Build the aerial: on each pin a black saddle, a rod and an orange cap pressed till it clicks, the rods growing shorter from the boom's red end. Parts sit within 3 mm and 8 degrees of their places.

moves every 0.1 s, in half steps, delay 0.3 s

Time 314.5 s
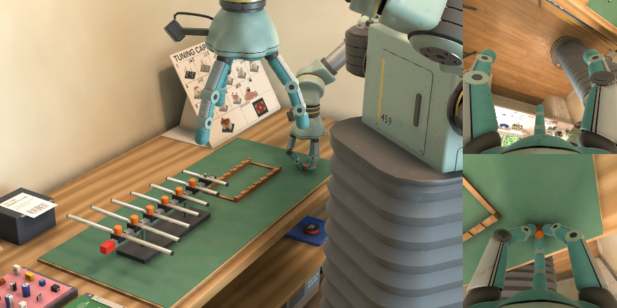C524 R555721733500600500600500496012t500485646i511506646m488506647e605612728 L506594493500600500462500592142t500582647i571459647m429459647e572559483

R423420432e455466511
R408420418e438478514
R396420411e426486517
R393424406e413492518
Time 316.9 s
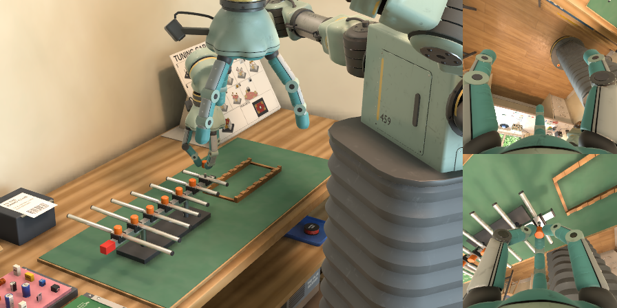C524 R488693676500600500600500496012t500485646i512506646m488506647e536615724 L506594493500600500462500592142t500582647i571459647m429459647e572559482

hold
Rt500510495i490493494m512492492
hold
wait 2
R503500498
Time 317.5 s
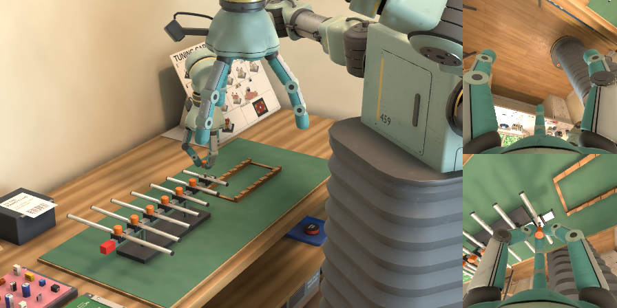C524 R488693676500600500600500496012t500485646i512506646m489506646e536615724 L506594493500600500462500592142t500582647i571459647m429459647e572559482

R504502500
R504506500
R504510500i489495494m511492493
R504512500
R504512500
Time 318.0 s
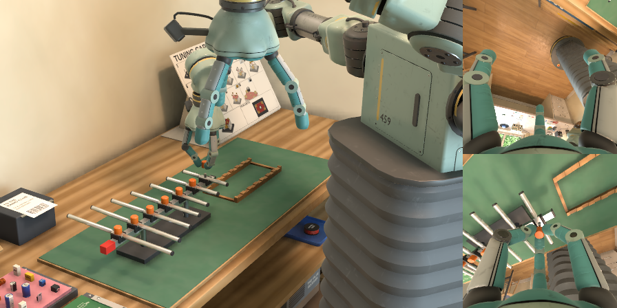C524 R488694676500600500600500496012t500485646i512506646m489506646e536615724 L506594493500600500462500592142t500582647i571459647m429459647e572559482

R502512499
R502512499
R502512499
R502512499
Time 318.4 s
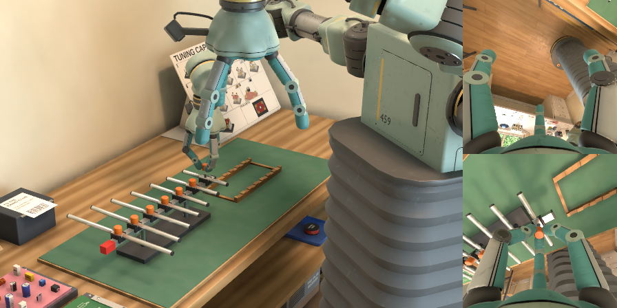C524 R488696676500600500600500496012t500485646i512506646m488506646e536615724 L506594493500600500462500592142t500582647i571459647m429459647e572559482

R502512499i490493494
R503512498
R503508498
R503504498
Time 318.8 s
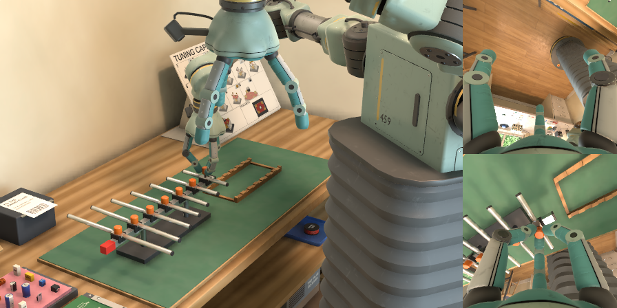C524 R488698676500600500600500496012t500485646i511506646m488506646e535615723 L506594493500600500462500592142t500582647i571459647m429459647e572559482

hold
hold
hold
Rt500505498i495497498m506496497
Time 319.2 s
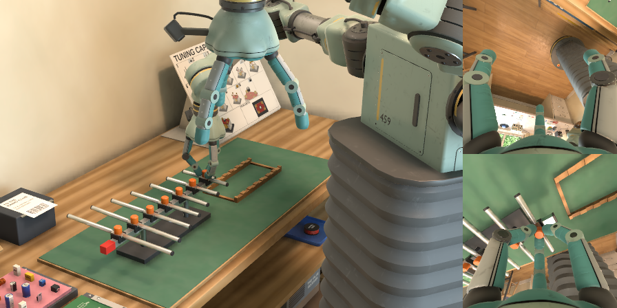C524 R488700676500600500600500496012t500485646i512506646m488506646e535616723 L506594493500600500462500592142t500582647i571459647m429459647e572559482

Rt500501500i500501500m501500500
Rt500498500i501501500m499501500
Rt500497500i502501500m498501500
hold
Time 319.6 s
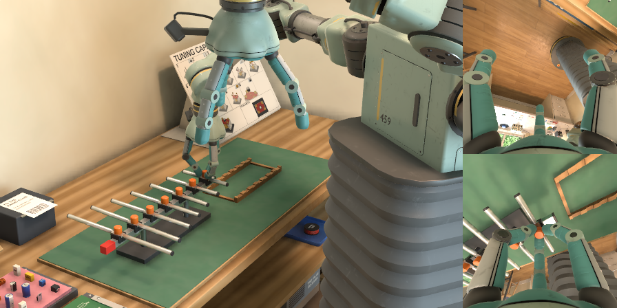C524 R488700676500600500600500496012t500485646i512506646m488506646e535616723 L506594493500600500462500592142t500582647i571459647m429459647e572559482

hold
Rt500501500i502501500m498501500
Rt500501500
R502494499t500499500i502502500m498502500
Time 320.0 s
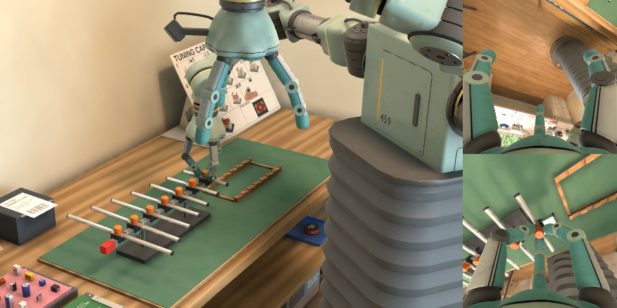C524 R488700676500600500600500496017t500482646i514507646m486507647e535616723 L506594493500600500462500592142t500582647i571459647m429459647e572559483

R502492499t500499500i501501500m499501500
R502486499
R503478501
R504472500
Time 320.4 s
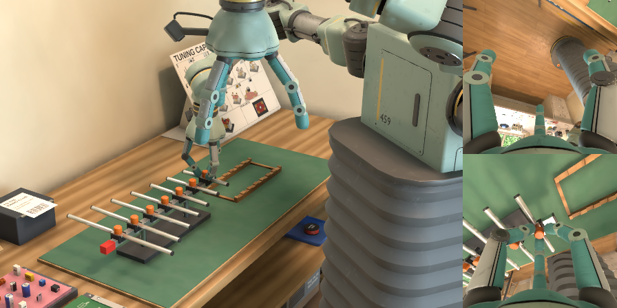C524 R488700676500600500600500496020t500482646i516509646m484508647e535616723 L506594493500600500462500592142t500582647i571459647m429459647e572559482

R503472498
R503478498
hold
hold
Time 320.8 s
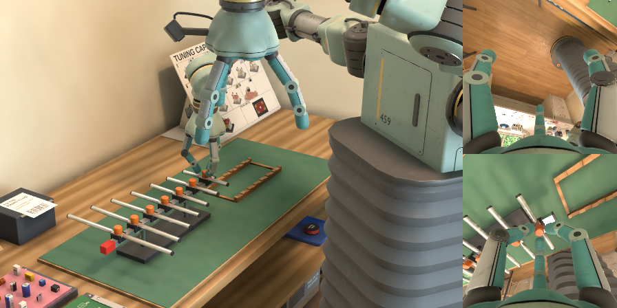C524 R488697676500600500600500496021t500482646i516509646m484509647e535615723 L506594493500600500462500592142t500582647i571459647m429459647e572559482

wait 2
Rt500505500i496498500m504498500
hold
Rt500505500i496498500m505498500
Rt500505500i496498500m505498500
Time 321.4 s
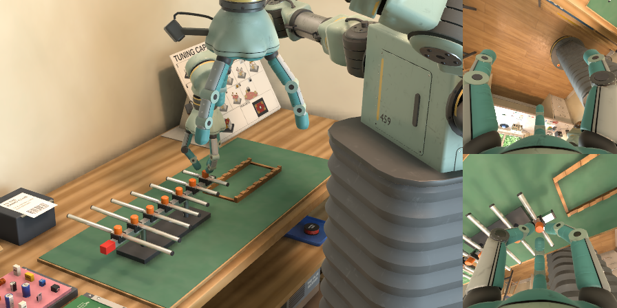C524 R488696676500600500600500496021t500482646i516509646m484509647e536615724 L506594493500600500462500592142t500582647i571459647m429459647e572559482

Rt500505500i496498500m505498500
Rt500505500i496498500m505497500
Rt500505500i496498500m505497500
Rt500505500i496498500m505497500
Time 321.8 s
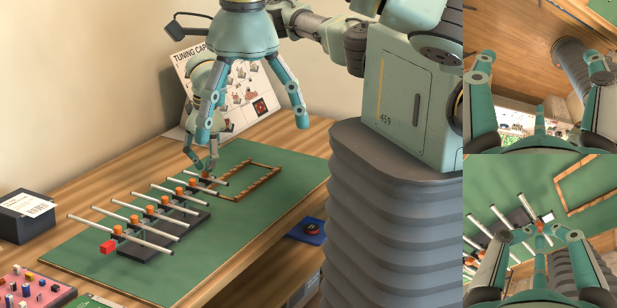C524 R488696676500600500600500496010t500487647i512507646m489507647e536615724 L506594493500600500462500592142t500582647i571459647m429459647e572559482

Ri496497500
Rt500503499i497498499m504497498
Rt500505498i494496497m507495496
R502498499t500506497i494496496
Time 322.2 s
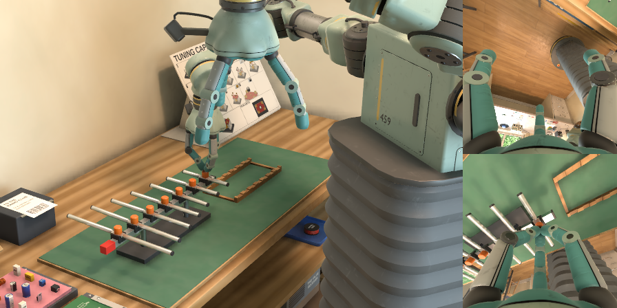C524 R488696676500600500600500496001t500493647i508505647m493505648e536615724 L506594493500600500462500592142t500582647i571459647m429459647e572559482

R502502499
R502508499
R503512498
R504516500
R503522501
R503528501t500507497i492496496m508495496
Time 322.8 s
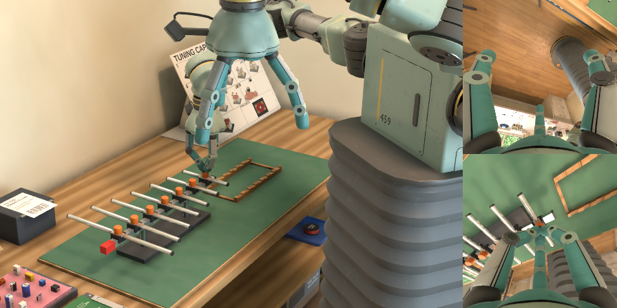C524 R488696676500600500600500496000t500493647i507504647m494504648e536615723 L506594493500600500462500592142t500582647i571459647m429459647e572559482

R503530501t500508496i491495495m509494494
Rm509494495
hold
hold
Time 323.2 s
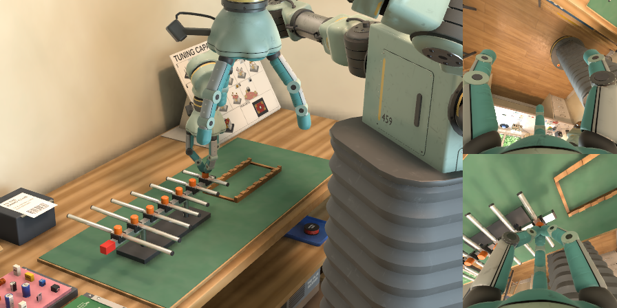C524 R488696675499600500600501496000t500493647i508504647m495504647e535615723 L507594492500600500462500592142t500582647i571459647m429459647e572559483

hold
R504508502t500506497i492496496m507495496
R504486502t500497499i500500499m499500499
R502466503t500488500i508505500m490505500
R503444501t500487499i511507500m487507500
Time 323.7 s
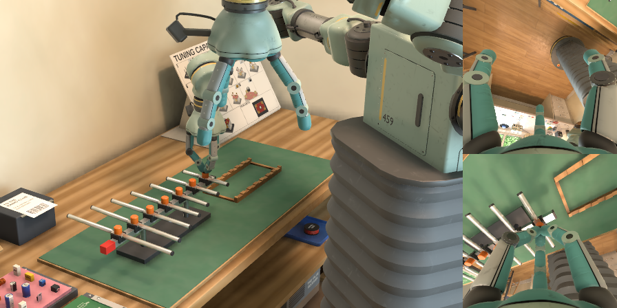C524 R488696675499600500600501496000t500493647i508504647m495504647e535615723 L507595492500600500462500592142t500582647i571459647m429459647e572559483

R508414498t500488500
R519396493m493504500
R542386484
R563390476
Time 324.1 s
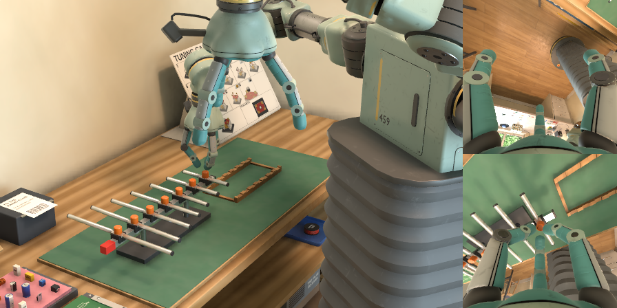C524 R487693676500600500600500496018t500482647i515508646m486508646e536615724 L505595493501600500462500592142t500582647i571459647m429459647e572559483

R578408471
R582428469
R573448474
R559464478
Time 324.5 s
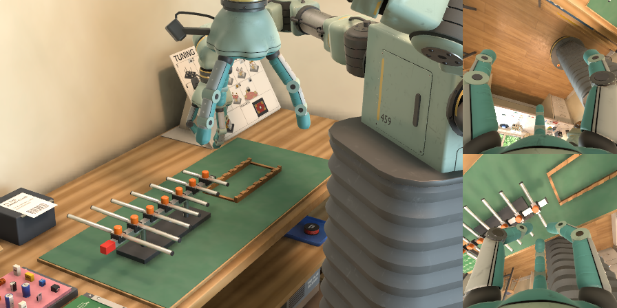C524 R493676674499600500600501496028t500478647i519511646m481511646e540612726 L507594493500600500462500592142t500582647i571459647m429459647e573559482

R538478486
R523488491
hold
hold
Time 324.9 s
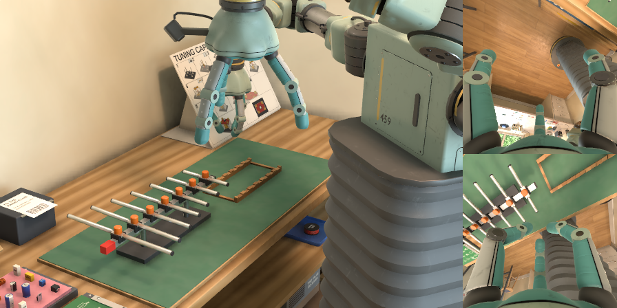C524 R504669670499600500600501496028t500478647i519511646m481511646e544611727 L506594493500600500462500592142t500582647i571459647m429459647e572559483

hold
hold
hold
hold
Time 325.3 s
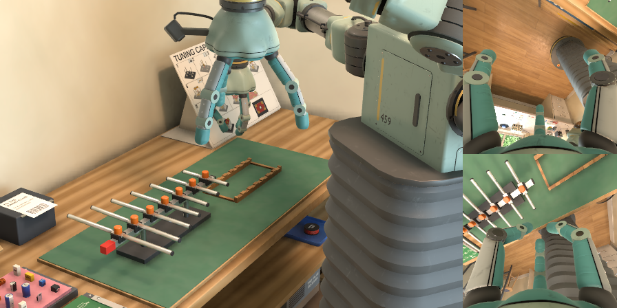C524 R505668669500600500600500496028t500478647i519511646m481511646e545611728 L506594493500600500462500592142t500582647i571459647m429459647e572559483

hold
hold
hold
hold
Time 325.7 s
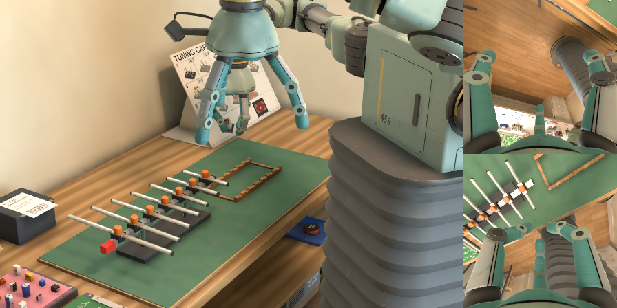C524 R505668669500600500600500496028t500478647i519511646m481511646e545611728 L506594493500600500462500592142t500582647i571459647m429459647e572559483

hold
hold
hold
hold
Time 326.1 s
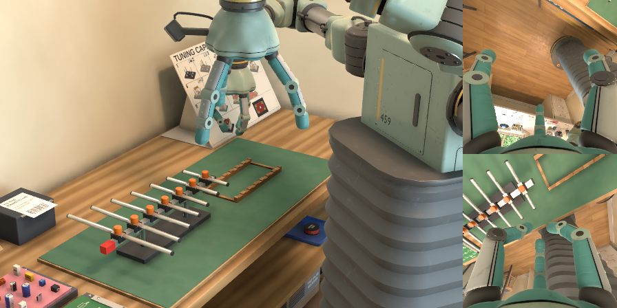C524 R505668669500600500600500496028t500478647i519511646m481511646e545611728 L506594493500600500462500592142t500582647i571459647m429459647e572559483

done
